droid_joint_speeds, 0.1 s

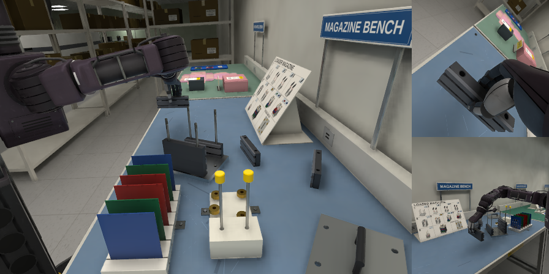R joints 101 31 -105 97 -99 46 -151, 546 0 136, 1 0 -100, 72 69 0, 19, tips 13 21 105, 17 52 105, 4 52 105, -11 50 102, -23 49 91. Torso joints 618. Base. Camera -34 -817 415, 62 66 -43, 71 -71 -6

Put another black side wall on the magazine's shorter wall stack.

[0.26, 0.69, 0.05, 0.52, 0.09, 0.23, 0.03, 0.96, 0.000, 0.000, 0.000, 0.000, 0.000, 0.000, 0.000, 0.000, 0.000, 0.000, 0.000, 0.000, 0.000, 0.000, 0.000, 0.000, 0.000, 0.000, 0.00]
